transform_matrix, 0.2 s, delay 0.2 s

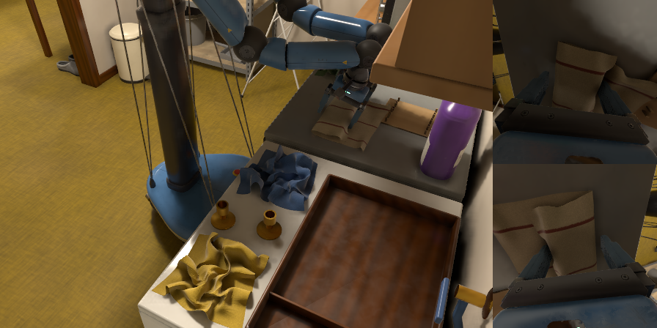R 542 -62 880, -24 0 -97, -97 1 24, 94. L 544 62 880, -24 0 -97, 97 -1 -24, 94. Base. Camera 757 -1108 1610, -33 66 -67, 89 45 0
right matrix: -0.013 -0.970 -0.243 0.542 -1.000 0.012 0.003 -0.062 0.000 0.243 -0.970 0.880; gripper: 0.094
left matrix: 0.009 0.971 -0.239 0.544 1.000 -0.008 0.003 0.062 0.001 -0.239 -0.971 0.880; gripper: 0.094
base: 0.000 0.000 0.000

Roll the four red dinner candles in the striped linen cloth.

right matrix: -0.012 -0.970 -0.244 0.530 -1.000 0.012 0.003 -0.062 0.000 0.244 -0.970 0.880
left matrix: 0.008 0.971 -0.240 0.533 1.000 -0.008 0.002 0.062 0.000 -0.240 -0.971 0.880
